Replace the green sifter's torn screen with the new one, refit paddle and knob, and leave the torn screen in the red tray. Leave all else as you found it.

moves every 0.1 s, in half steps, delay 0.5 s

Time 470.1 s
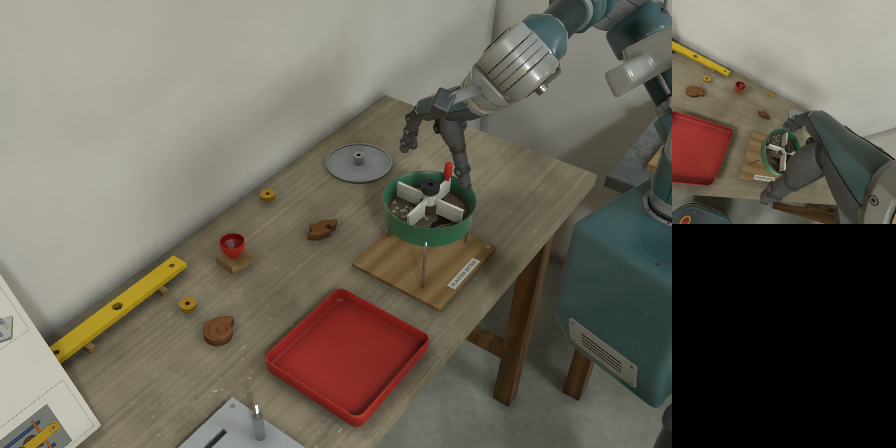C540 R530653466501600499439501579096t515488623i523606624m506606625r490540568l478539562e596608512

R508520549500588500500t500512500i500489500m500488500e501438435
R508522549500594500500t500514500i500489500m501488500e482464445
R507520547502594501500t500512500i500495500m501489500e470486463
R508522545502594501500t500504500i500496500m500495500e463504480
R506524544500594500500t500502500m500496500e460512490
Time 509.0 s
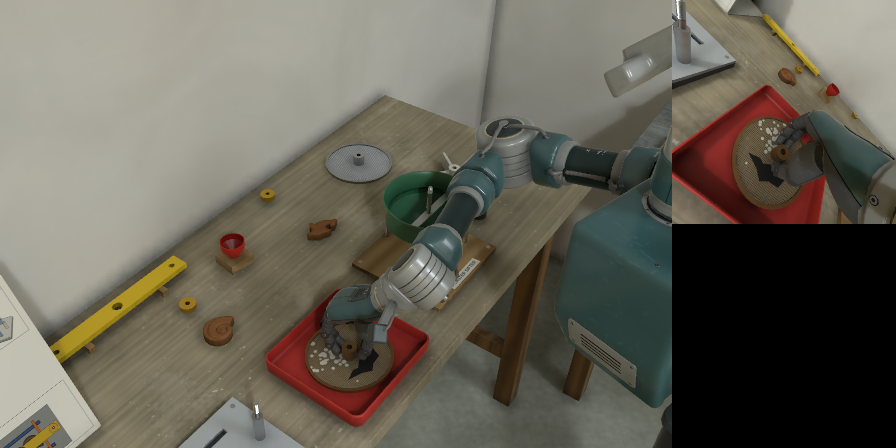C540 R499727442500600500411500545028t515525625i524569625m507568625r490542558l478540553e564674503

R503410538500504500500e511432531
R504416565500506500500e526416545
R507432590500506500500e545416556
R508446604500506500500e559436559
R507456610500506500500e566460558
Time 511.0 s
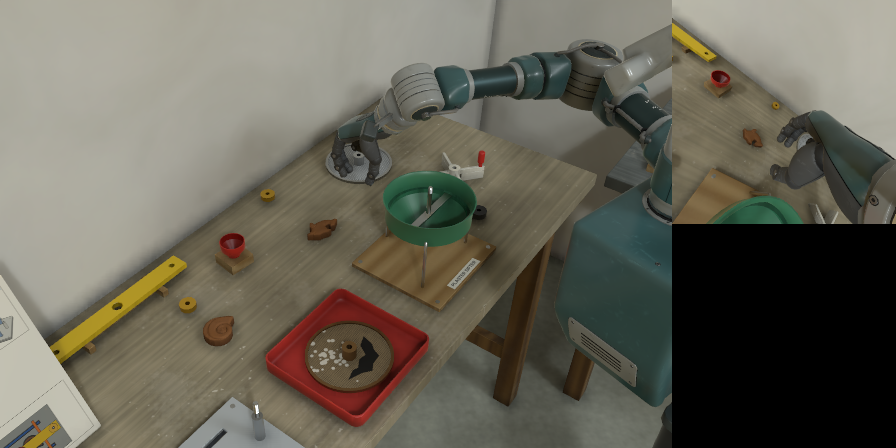C540 R502696522500600500421500561035t515522625i524572625m507572625r490540566l478539559e603654531

R505534609502508501500
R505542605502508501500
R503556592502506501500
R503570574502506501500
R502572547
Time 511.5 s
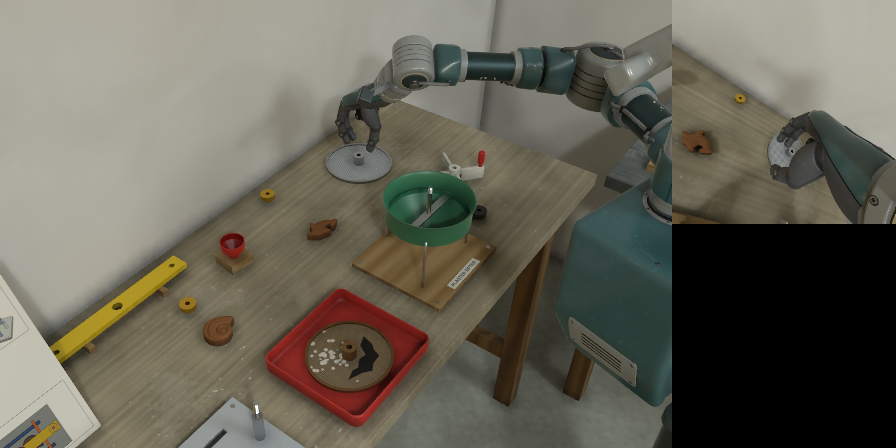C540 R504699551500600499426501567035t515522625i524572625m507572625r490540566l478539559e605656532

R501558519
R499536502
hold
R500504496
hold
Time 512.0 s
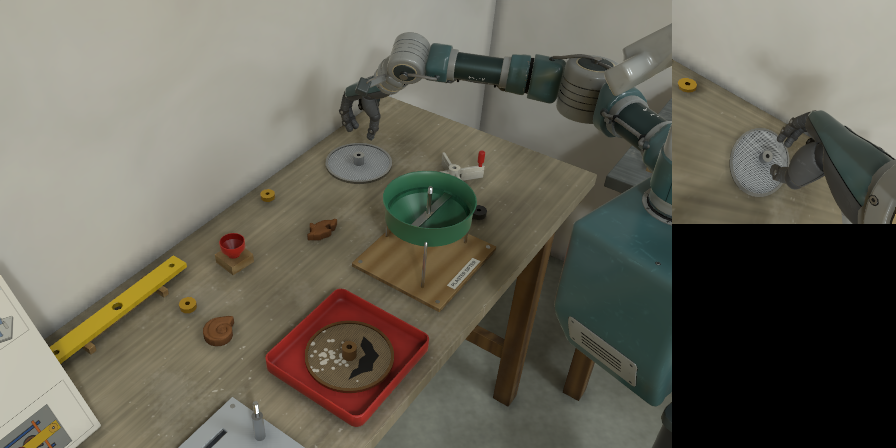C540 R505713575500600499430500571035t515522625i524572625m507572625r490540566l478539559e600663530

hold
R499498497
hold
hold
hold
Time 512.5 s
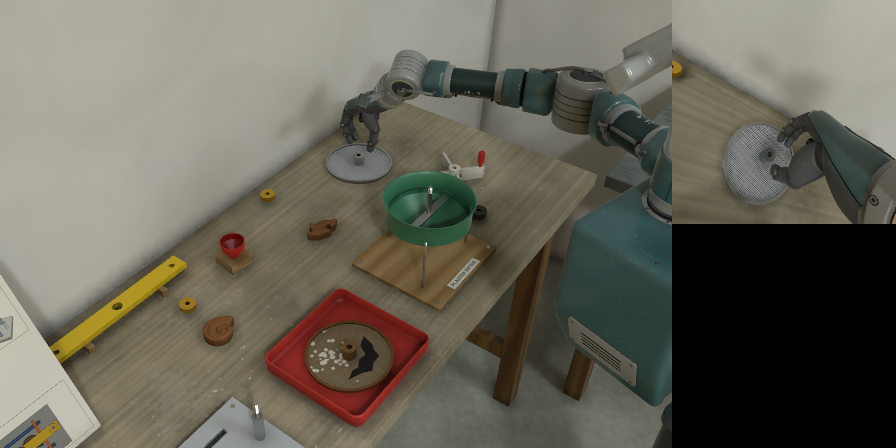C540 R505720577500600500430500571035t515522625i524572625m507572625r490540566l478539559e600666529

hold
hold
R500498496
hold
R500498496
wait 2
R494514494
R489530494t500504500i500498500m500497500
R492542494t500506500i500496500m500495500
R497536496t500506500i500496500
R500524496t500505500i500495500m500495500
R499508497t500505500i500495500m500495500
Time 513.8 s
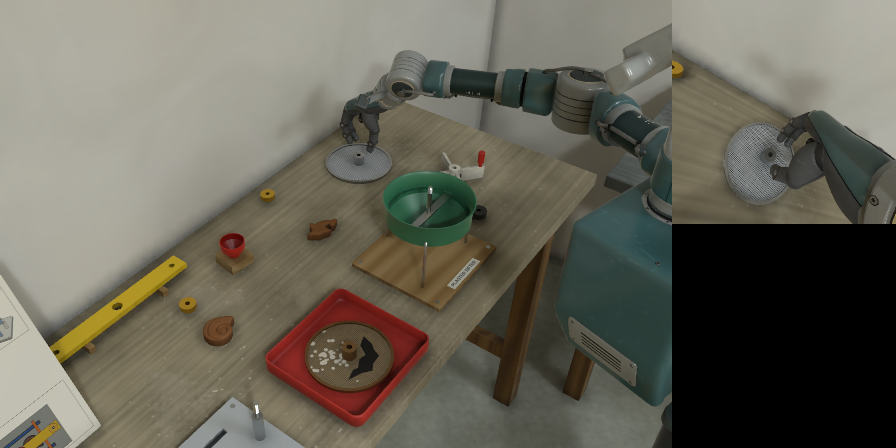C540 R504720577500600500430500571035t515522625i524572625m507572625r490540566l478539559e600666529

Rt500505500i500495500m500495500
Rt500505500i500495500m500495500
Rt500501500i499500500m500499500
Rt501507498i499497499m499497499r500500499
Rt502514495i499495498m499494497r500500497l501500497
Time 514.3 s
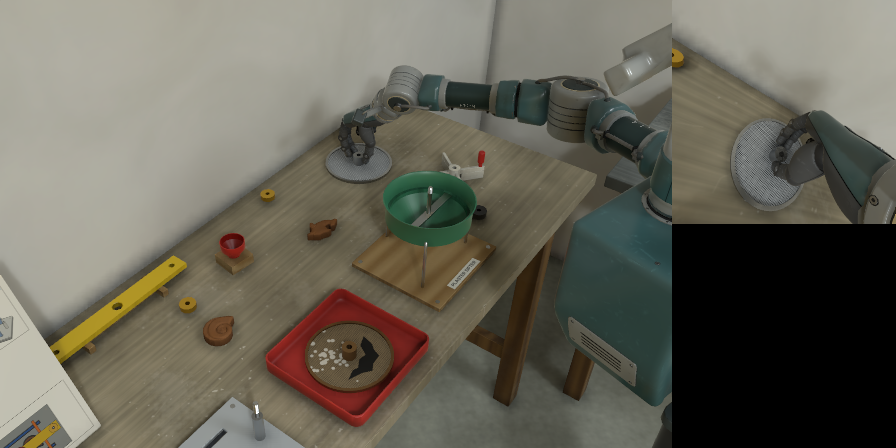C540 R503728576500600500430500572022t515528625i524566625m507566625r490540566l478539559e598669528

Rt502519493i499492497m499492496
Rt502517494r500500497
Rt501516495i498491498m500492497r500500497l501501498
Rr500500497l501501498
R502488496i498490497r500500497l500500498
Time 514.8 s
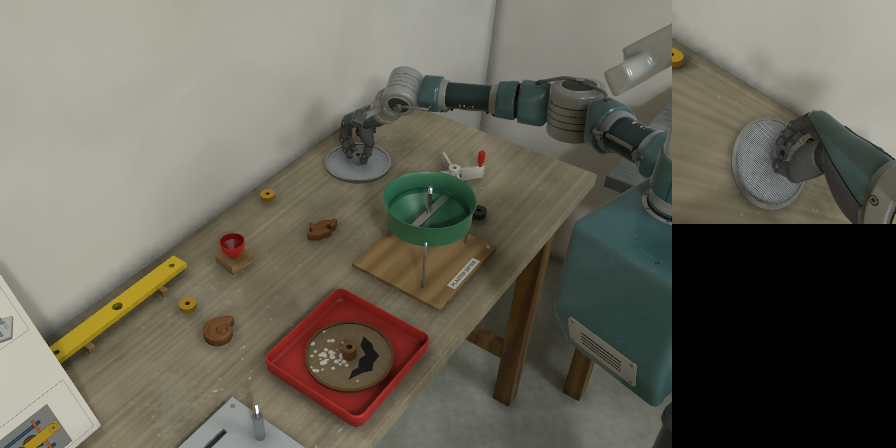C540 R503728576500600500430500571016t515532624i524564625m506562625r490540565l478539559e598669528

R502472496r500500497l500500498
R503448490
R505426478500496500500r500501497l500501498
R514414462500492500500
R519412447500492500500
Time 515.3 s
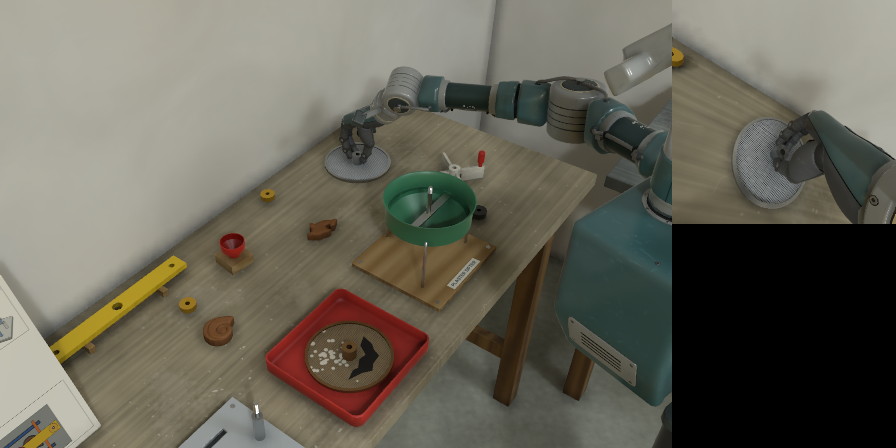C540 R503728576500600500430500571015t515532624i524563625m506562625r490540561l479540555e598669528

R527418433501492498500r500501499l500501499e547472514
R528426422499490497500
R532434415498488499500
R534442411498488499500r499501499
R536446408500490500500
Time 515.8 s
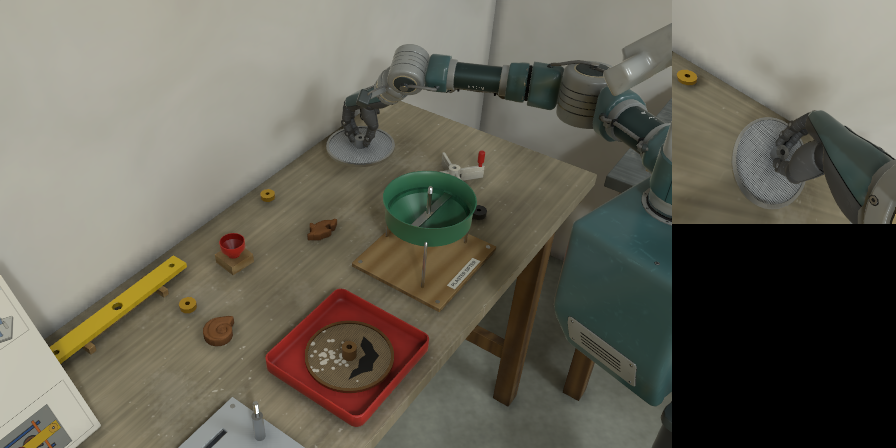C540 R505710570499600500427499569015t515532624i523563625m506562625r490541557l478541552e605661531

R535450405498490499500
R534454402498488499500
R534458402498488499500
R537462402500488500500
R538466400498490499500
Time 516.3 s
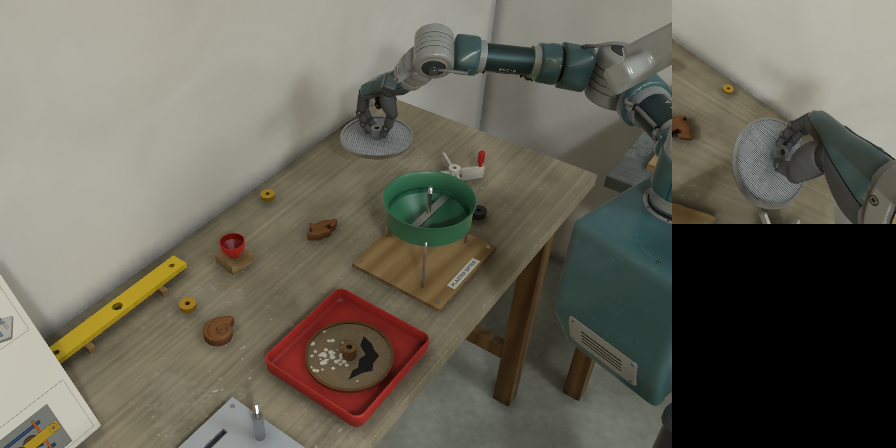C540 R514694550500600501422499562015t515532624i523563625m506562625r490542556l478542551e617655534

R538472398498490499500
R538476395499490497500
R536484399499490497500
R533492409498492499500t500516495r500501500
R525504427498494499500
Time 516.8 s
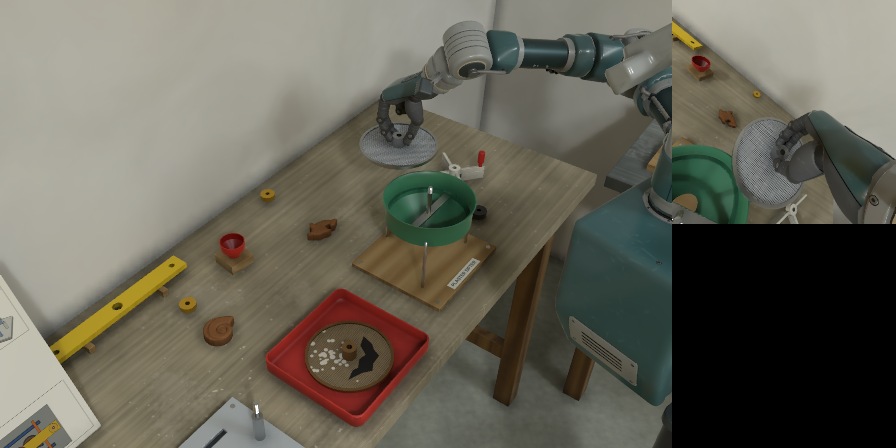C540 R523684526499600501416499554015t515532624i523563625m506562625r490542556l478542551e624650534

R516516454
R506518476500498500500
hold
hold
hold
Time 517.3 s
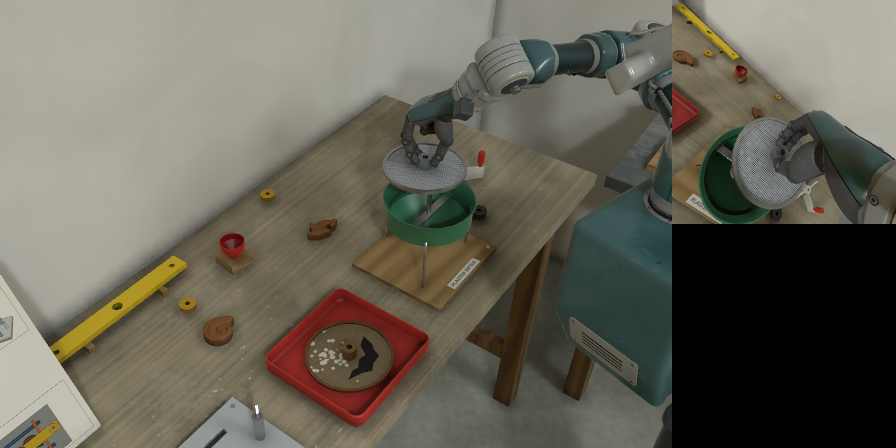C540 R533681504500600500412500548015t514532624i523563625m506562625r490543556l478542551e625647534

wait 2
R499502497
R500506496
R500508496
R499508497
R499510497
R499510497
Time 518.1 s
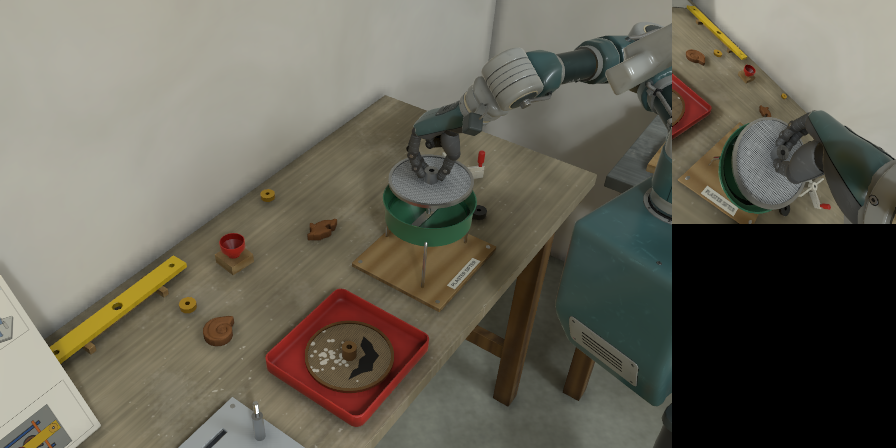C540 R533683501500600500412500548015t514532624i523563625m506562625r490543556l478542551e624648534

R500510496
R499508497
R501506498
hold
hold
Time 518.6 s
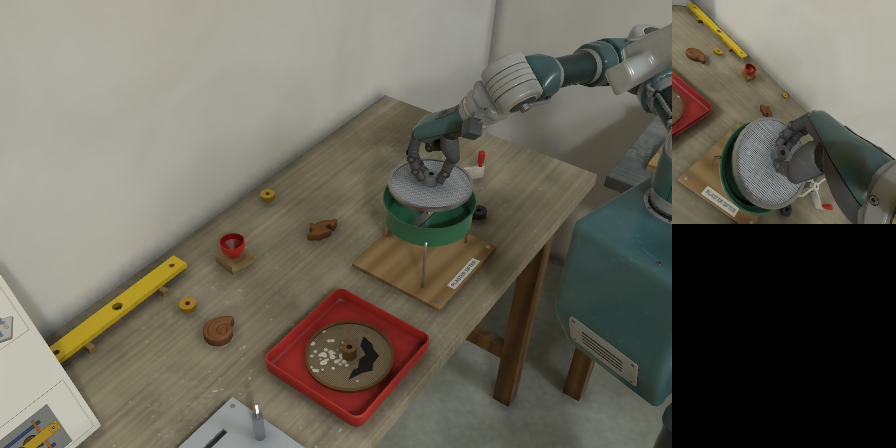C540 R533686501500600500412500548015t514532624i523563625m506562625r490543556l478542551e625650534

hold
R499514497
R499530497
R499546497
R501548498
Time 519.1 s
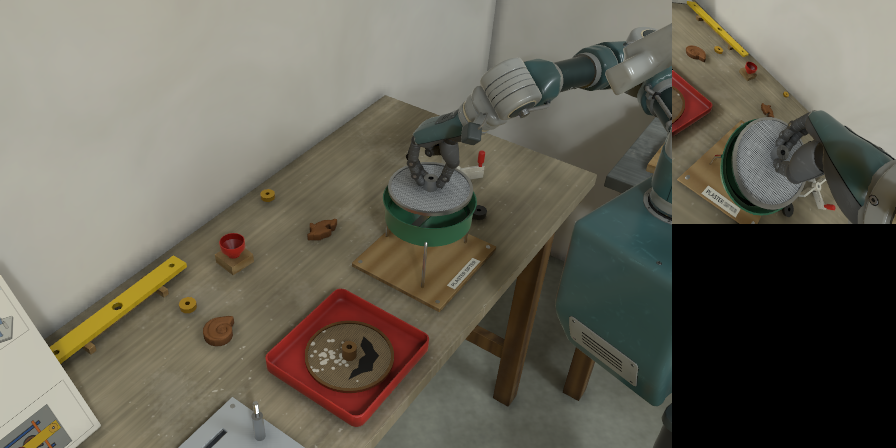C540 R534687501500600500412500548015t514532624i523563625m506562625r490543556l478542551e625651535

R501544498
R501536498t502513496i499494498m500494497
R499520497t500504499i500498499m500498499
R499506497t500499500i500501500m500501500
Ri500501500m500501500
Rt500498500i500502500m500502500
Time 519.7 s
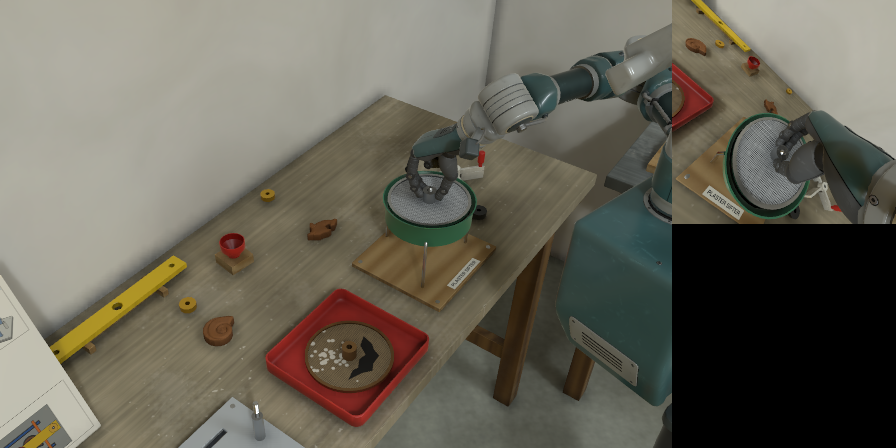C540 R534696501500600500412500547015t514532624i523563625m506562625r490543556l478542551e626656535

Rt500498500i500502500m500502500
Rt500494500i500505500m500505500r500499501l500499501
Rt501495500i500503500r500498504l500500503
Rt501497500r500499503l500499504
Rr500499507l501497504
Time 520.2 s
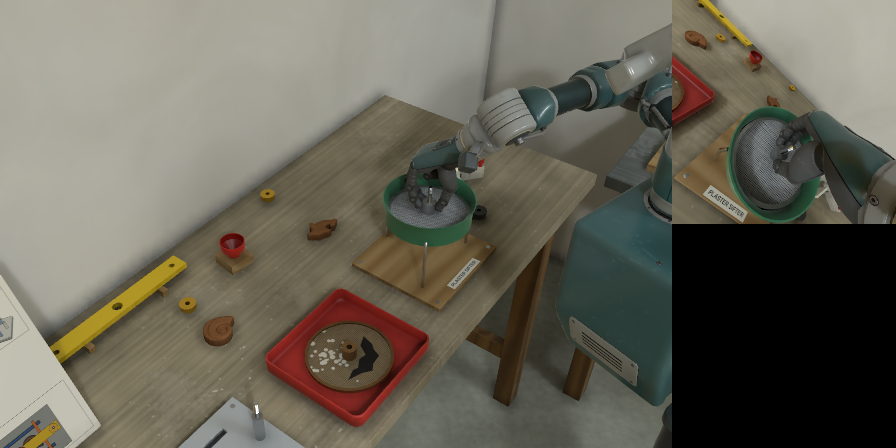C540 R534700501500600500412500548019t514530624i524565625m506563625r490543556l478542551e626658535

R499488497l501498504
R499470497l501499504
R501446498t500495500i500505500m500506500r500500502
R501428498t500493500i500507500m500507500r500500502
R506430514l500500501
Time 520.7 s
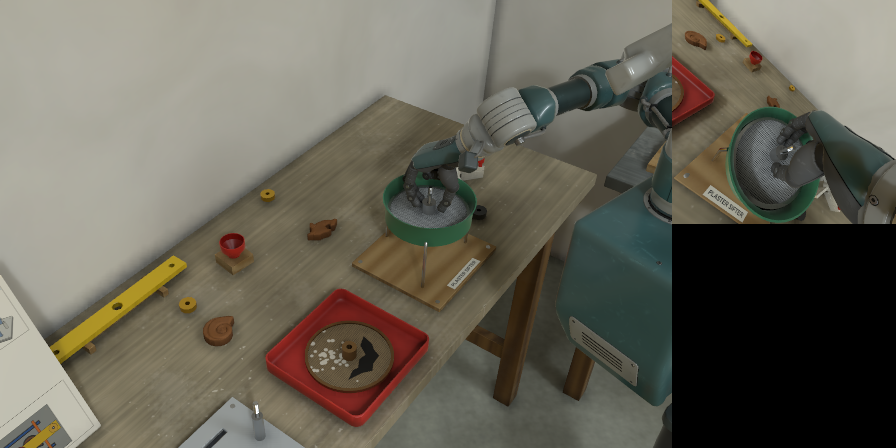C540 R534700501500600500412500548029t514525624i524569625m506568625r490541560l478541554e626658535

R514452542500502500500
R526482575500504500500
R533504595500506500500
R537520606500506500500
R537528606500506500500
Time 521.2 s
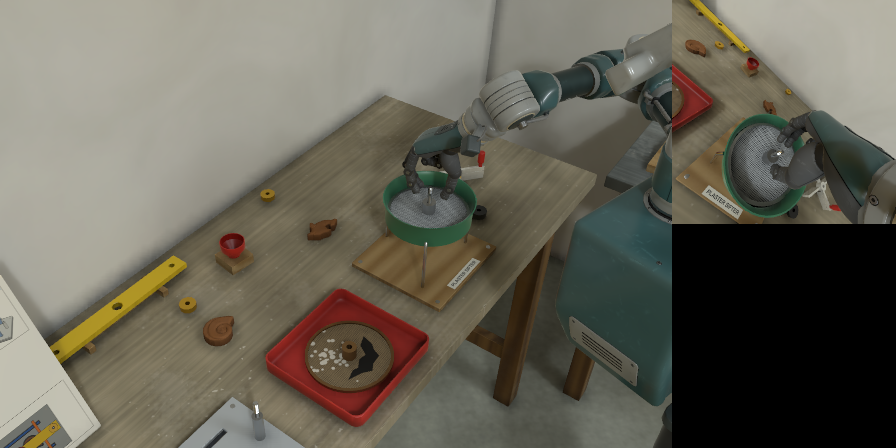C540 R534688501500600500412500547039t514520624i524574625m506574625r490540566l479539559e626651535

R535536605500508500500
R536540603501508498500e553514490
R534544602503506499500
R533546599502506501500
R532554592502506501500
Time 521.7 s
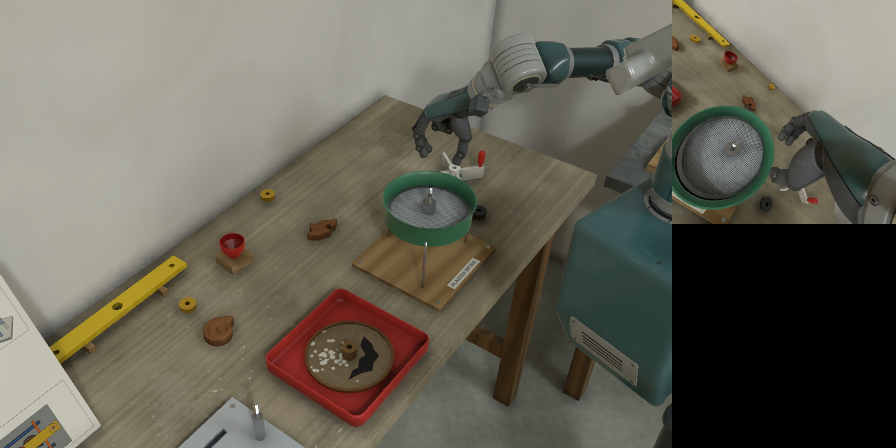C540 R541687523500600500414500551042t514518624i524575625m506575625r490541566l478539560e642654533

R528562583500506500500
R520560560
R509552530
R502534505502502501500
R500516496
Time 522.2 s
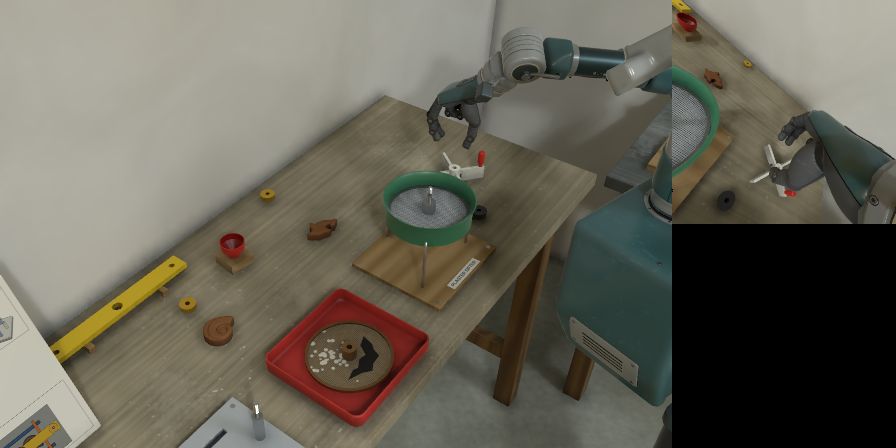C540 R549698549500600500417500556042t514518624i524575625m506575625r490541566l478539560e653658531

hold
hold
hold
hold
R496516498500496500500
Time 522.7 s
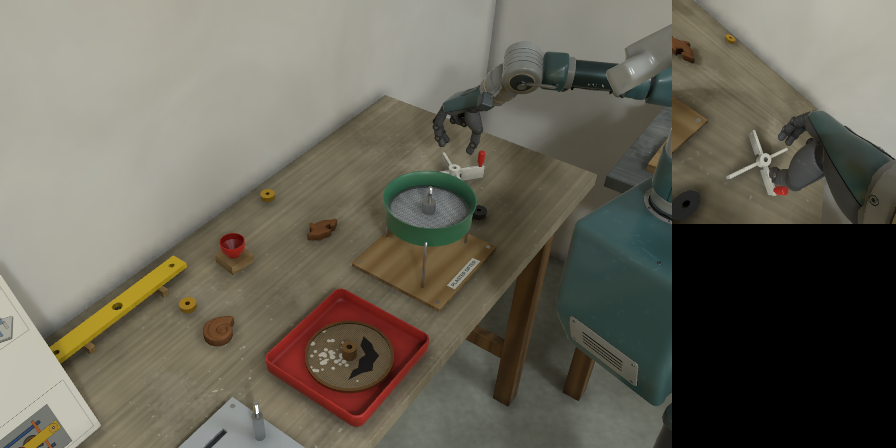C540 R552710560500600500418500558042t514518624i524575625m506575625r490541566l478539560e654662530

R496534498500494500500
R496550498
R498554499t501504500i500498500m500497500
R499550497t501506500i500496500m500495500
R499540497i500496500m500495500
R499522497t500505500i500496500m500495500
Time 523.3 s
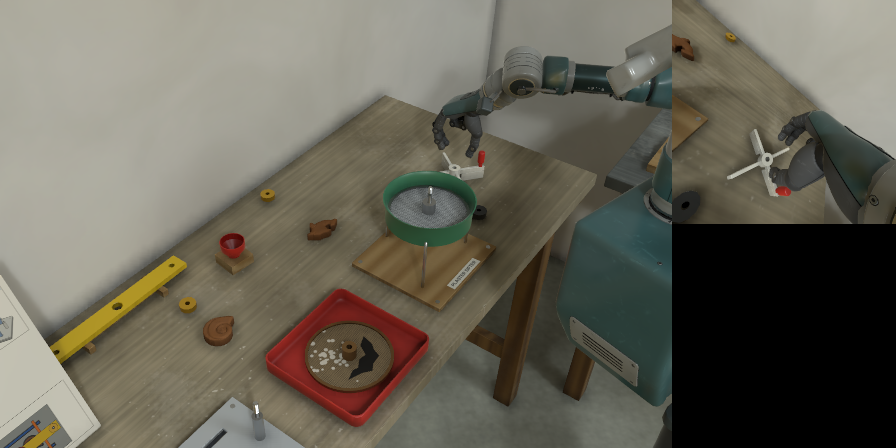C540 R552714560500600500417500556042t514518624i524575625m506575625r490541566l478539560e654664530

Rt500504500i500496500m500495500
Rt500504500i500496500m500495500
Rt500504500i500496500m500495500
Rt500505500i500496500m500495500
Rt500501499i500501500m500499499
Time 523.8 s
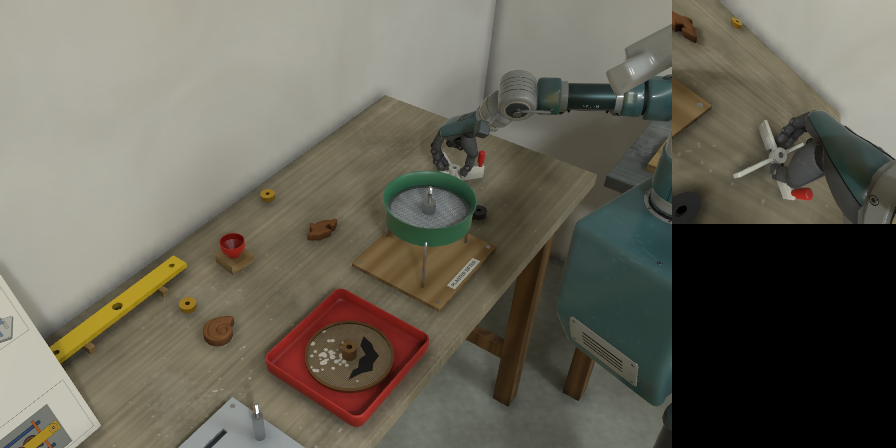C540 R552725560500600500417500556031t515524624i524571625m506570625r490541566l478539560e654668530

Rt500508498i499498499m500497498r500500499l501500499
Rt501514496i499495498m500494497r500500497l501500497
Rt501517495i499492498m499492497
Rr500500497l501500497
Ri499492498m499492497r500500497l501501497
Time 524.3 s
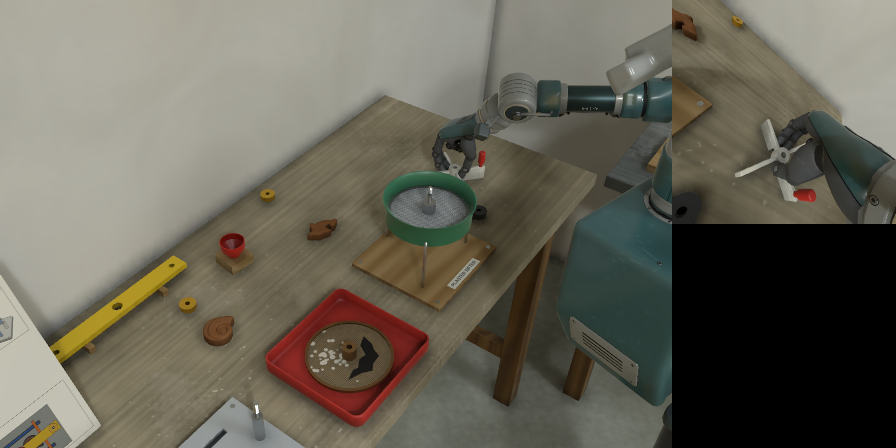C540 R552725560500600500417500556024t515527625i524567625m506565626r490541566l478539560e654668530

R499488497501498498500t501512497i500493499m500493498
R499472497t501509498i500495499m500494498r500500497l500500498
R498444492502494501500m500495498l500500498
R496420486500488500500t501510497r500501497l500500498
R493400476500482500500t501511497l500501498
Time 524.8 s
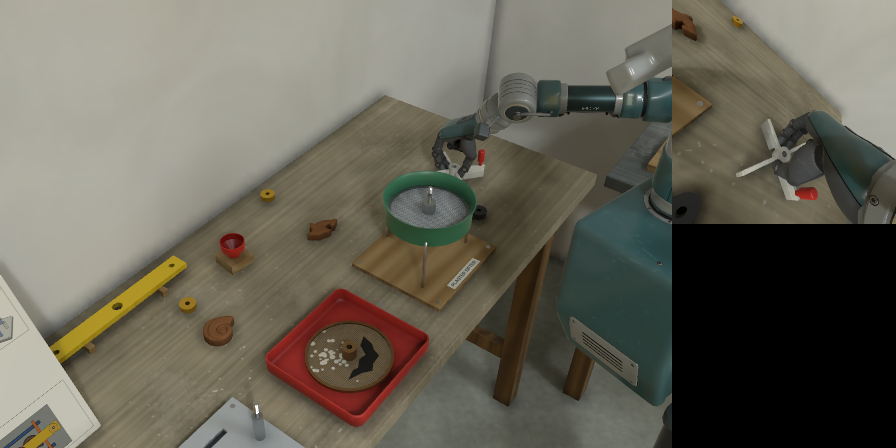C540 R552725560500600500417500556021t515530624i523567625m506564625r490540562l479539556e654668530

R488396462500478500500e495460504
R485400447500476500500r500501498l500501499
R480406435500474500500
R475416423500474500500
R471426414500472500500r499501499l500501499
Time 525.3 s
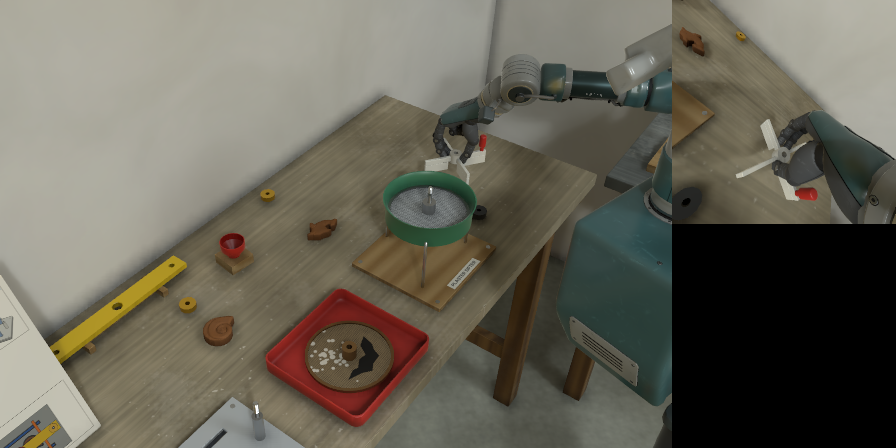C540 R551710558500600500413500549021t515529624i523566625m507564625r490541558l479540552e654663530

R468436408500472500500
R466446402498472499500
R466454398498474499500
R465462395500474500500e460478508
R464474393500474500500e453478507
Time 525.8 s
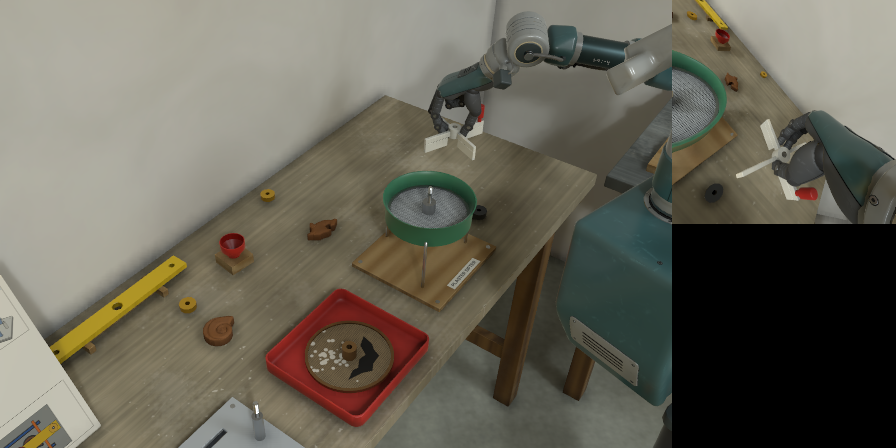C540 R546688542500600501404499529021t515529624i523566625m507564625r490542556l478541551e651655532

R463486392500476500500
R468504403498480499500
R474522425500486500500
R486536454500490500500t502512497i500495499
R493540478t502511498
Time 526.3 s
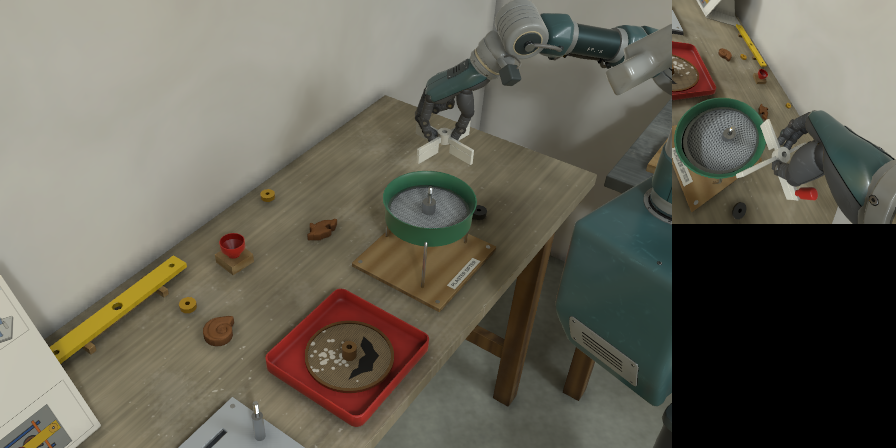C540 R538677517500600501400500506021t515529624i523566625m507564625r490543556l478542550e640649534

R499532493
hold
R499502497
hold
hold
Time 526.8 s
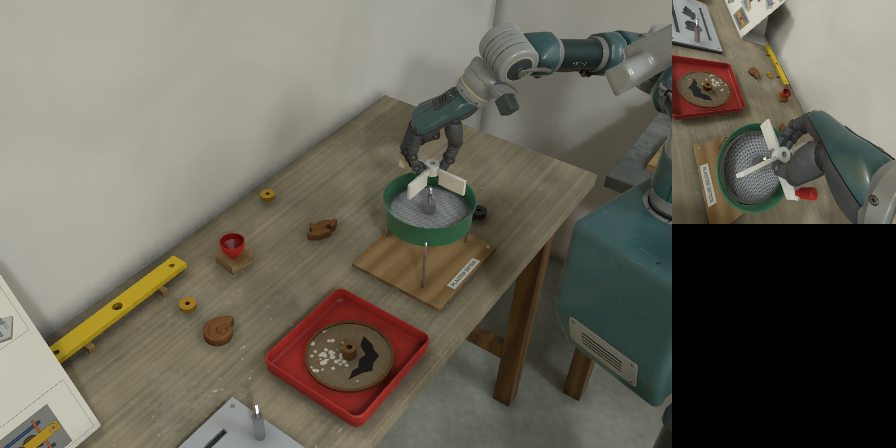C540 R533683501500600500400500494021t515529624i524566625m507564625r490543556l478542550e632651535

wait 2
R499500497
R499504497
R500508496
R500508496
R500508496
R499510497
R499510497
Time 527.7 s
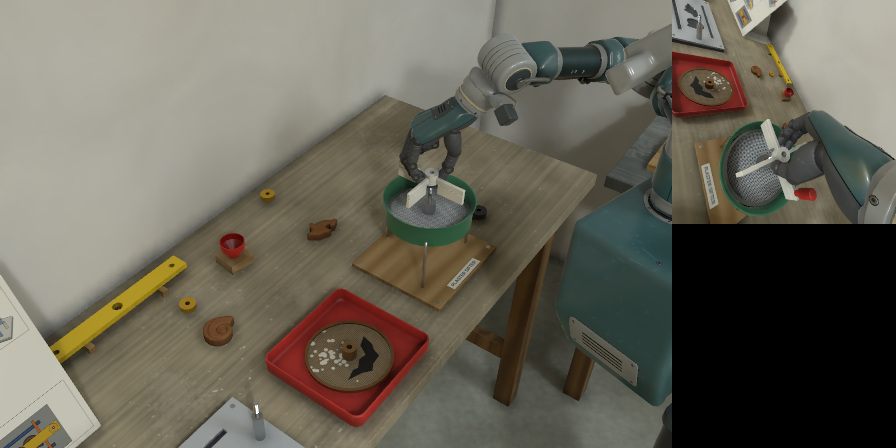C540 R533685501500600500400500494021t515529625i524566625m507564625r490543556l478542550e632652535

R499510497
R499508497
hold
hold
hold
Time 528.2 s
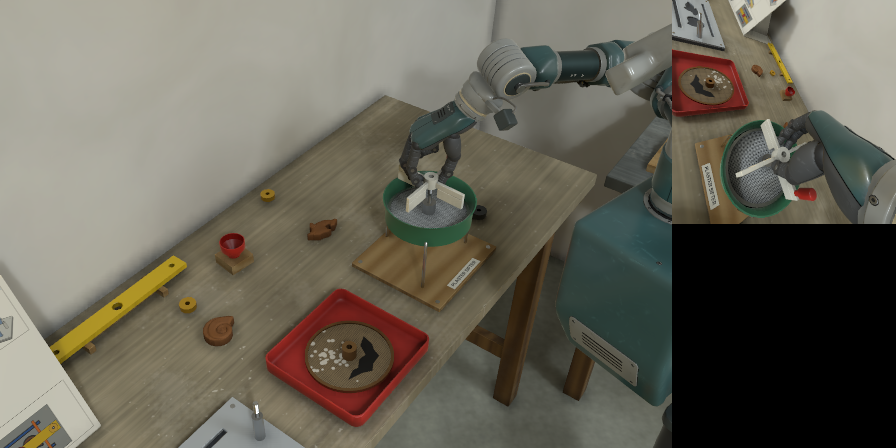C540 R533687501500600500400500494021t515529625i524566625m507564625r490543556l478542550e632653535

R499514497
R499528497
R501534498
R499528497t501508498i500496499m499497499
R499516497t500503500i500499500m500499500
Rt500499500i500501500m500501500
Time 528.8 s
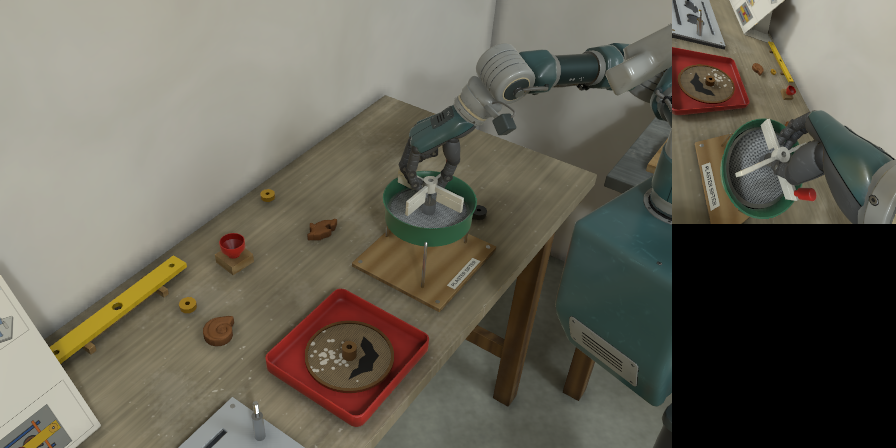C540 R533689501500600500400500494021t516529625i524566625m507564625r490543556l478542550e632654535

Rt500499500i500501500m500501500
Rt500499500i500502500m500502500
Rt500498500i500503500m500502500
Rt500494500i500506500m500506500r500499501l500499501
Rt500494499m500506500r501497503l501497503
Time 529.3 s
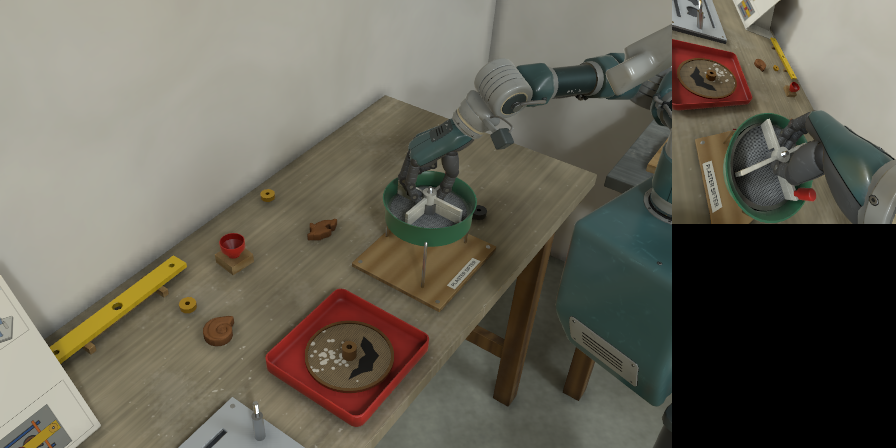C540 R533695501500600500400500494023t516528625i524567625m507565625r490543556l478542550e632657535

Ri500502500r500498506l500499504
Rl501499503
R499490497t499500500r500500503l501500505
R499474497r500500502
R500450496t500498500i500502500m499502500r500500502l500500504
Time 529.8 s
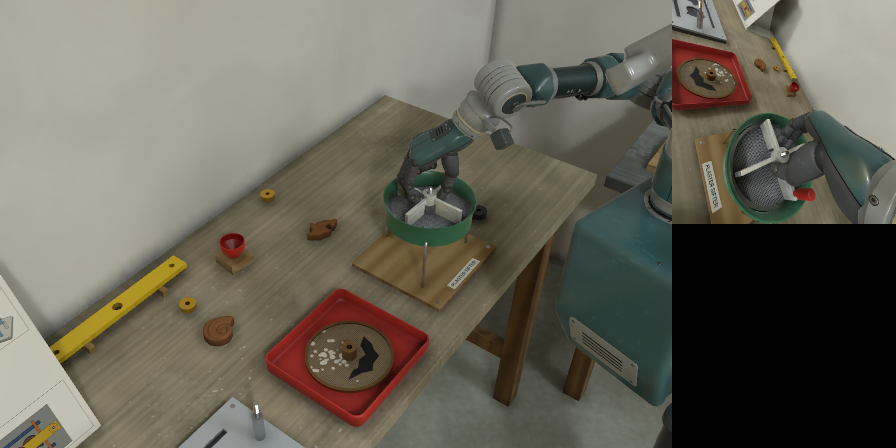C540 R533695501500600500400500494033t516523625i524572625m507570625r490542556l478541551e632657535

R502428496t500498500r500500502l500500502
R507416504500504500500r500500502
R520420518500508500500m500501500r500500502e522458496
R539442537500512500500
R558470556500516500500r500500501
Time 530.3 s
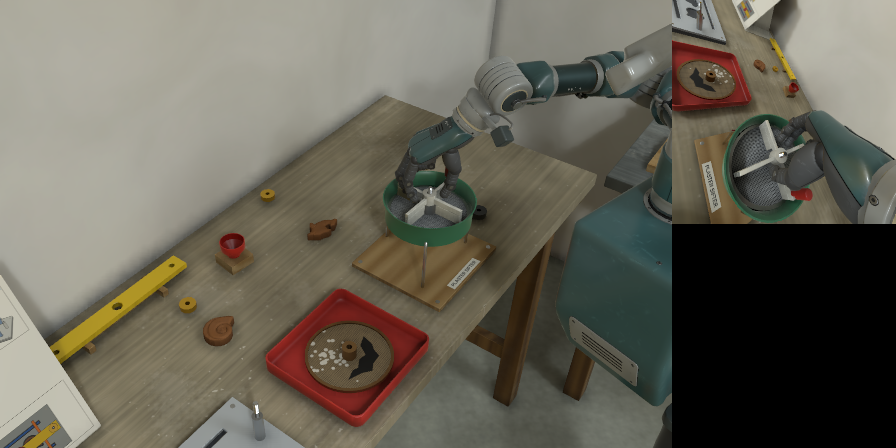C540 R533692501500600500400500494037t515521624i524573625m507573625r490540563l479539558e632655535

R568504568500518500500
R570532569500518500500
R564556563501520498500
R558570558501520498500
R550582551501520498500
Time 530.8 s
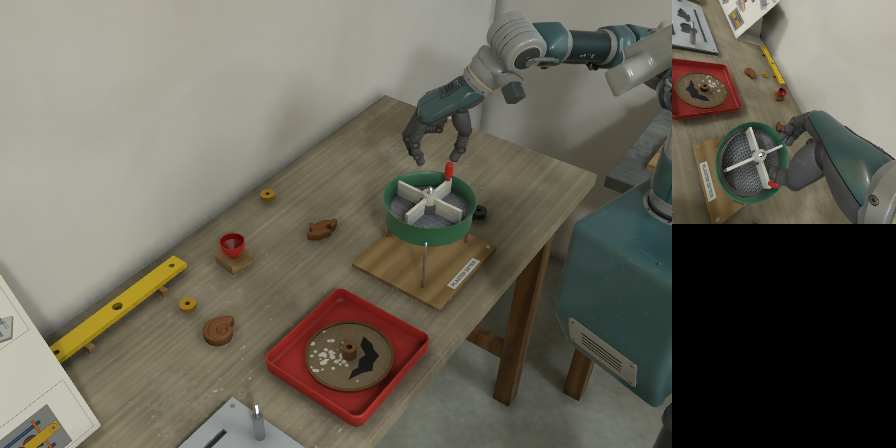C540 R538675506500600500400500500041t515519624i524575625m506575625r490540566l479539559e640647534

R543590543500520500500
R534596534500520500500
R527602526500520500500e537524481
R519602519500518500500
R512598511500514500500
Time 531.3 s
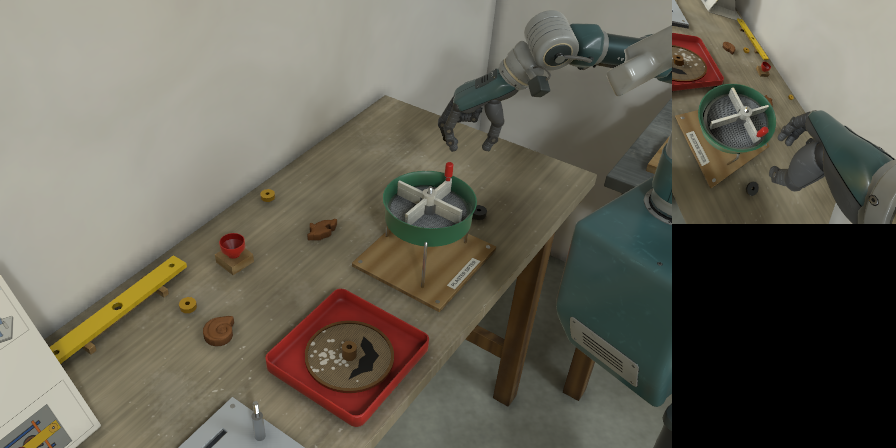C540 R554686523500600500401500517041t515519624i524575625m506575625r490540566l479539559e660655529

R506582506502510501500
R503560499503506499500
R499534497
R499514497
hold
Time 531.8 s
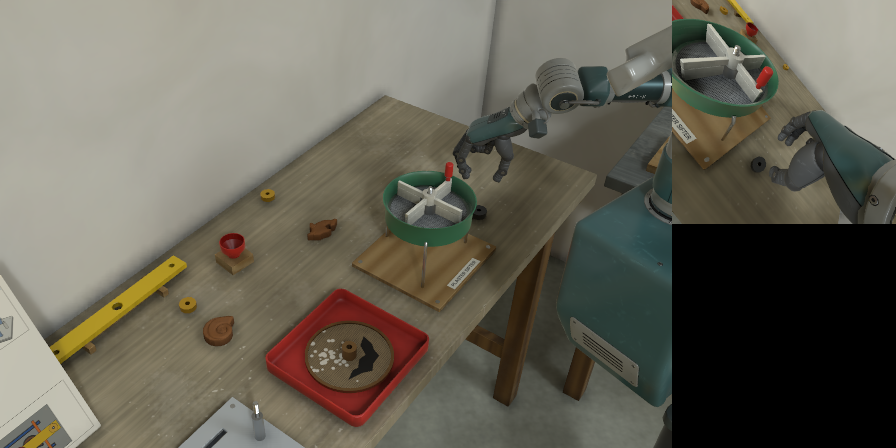C540 R561711531500600499406500533041t515519624i524575625m506575625r490540566l479539559e667662525

hold
hold
hold
R498514495
R499528493t500503500i500497500m500497500
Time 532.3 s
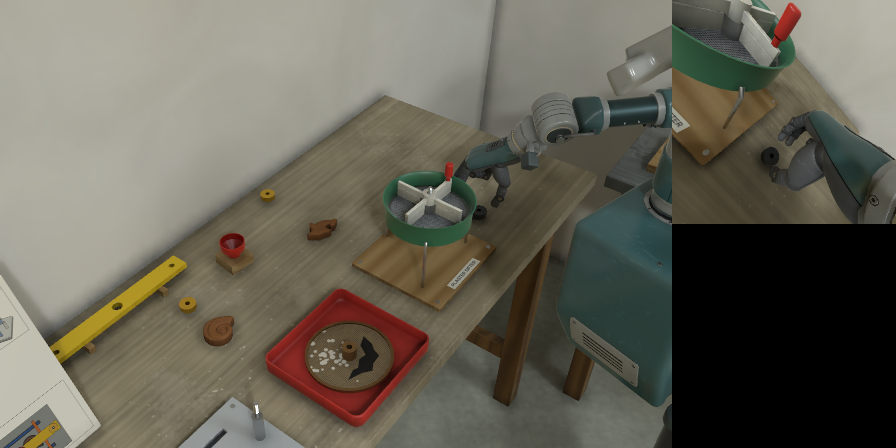C540 R562722532500600500407500536041t515519624i524575625m506575625r490540566l479539559e667665524

R499536493t500505500i500495500m500495500
R500530496i500495500m500495500
R499518497t500504500i500495500m500495500
Rt500504500i500495500m500495500
Ri500495500m500495500
Rt500504500i500495500m500495500
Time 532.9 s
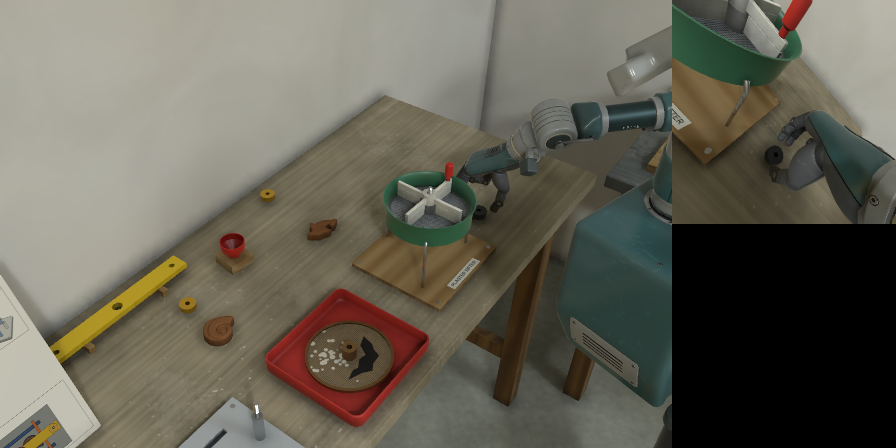C540 R562726531500600500407500536036t515521624i524572625m506572625r490540566l479539559e667667524

Rt500499500i500500499m500495500
Ri500501500m500494500
Rt501507499i499496499m500498499
Rt501515497i499492499m500497498r500500497l500500498
Rt501513497i499494499m500498498l501500497
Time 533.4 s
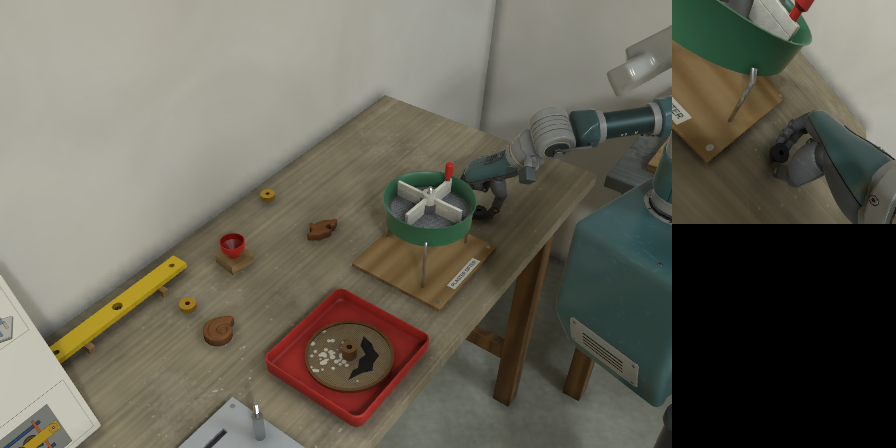C540 R562729531500600500407500536025t515525624i524566626m506565626r490540566l479539559e667668524

Rt500512497i499494499m500496498r500500497
Rt501512497i499493498m500495498r500500497l501501498
R499490497t501512497i499492498r500500497l500500498
R499472497l500500498
R497444496500496500500t501513497m500494498r500500497l500500498
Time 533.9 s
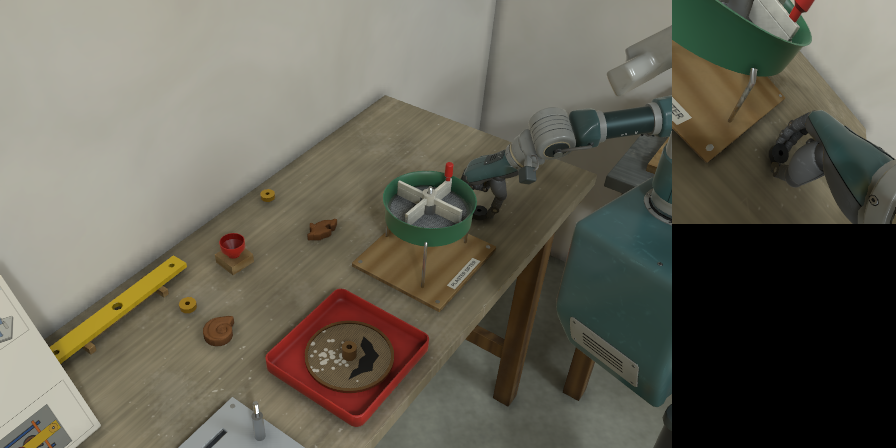C540 R562729531500600500407500536023t515526624i524565626m506563625r490540564l479539557e667668524

R497418494500488500500l500501498
R494400490500484500500r500501497l500501498
R490390485500480500500t501514496l500501498e497462505
R482388479500478500500e485462510
R474390472500476500500t501515496i499491497m499494497r500501499l500501499e474462515
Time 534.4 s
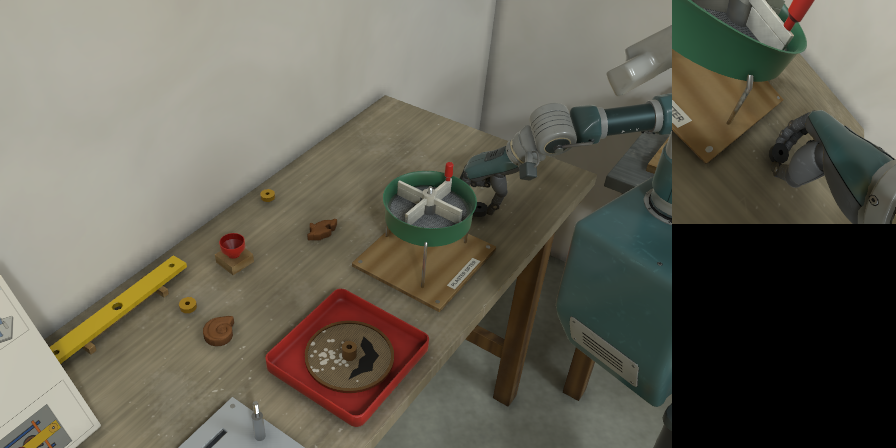C540 R562723531500600500407500536023t515527624i524565626m506563625r490540560l479540554e667666524

R467396464498476499500e460472520
R458402455500476500500r500502499e450470521
R448414445500476500500
R439426436500476500500
R431446429500476500500
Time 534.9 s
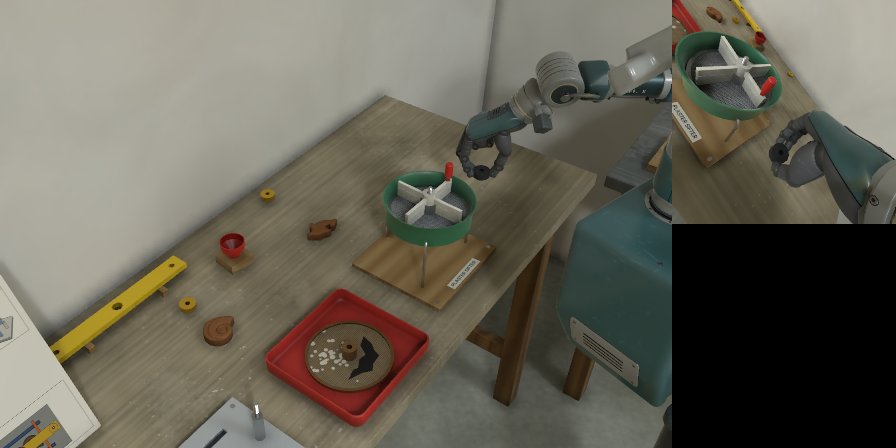C540 R559697527500600501402500519022t515527624i524565626m506563625r490541557l478541552e664657526

R425468424500478500500t502516496r499501500
R429496426500480500500
R441524437500484500500m500494498e436502509
R463542460500490500500t502517495i498490497
R484544480
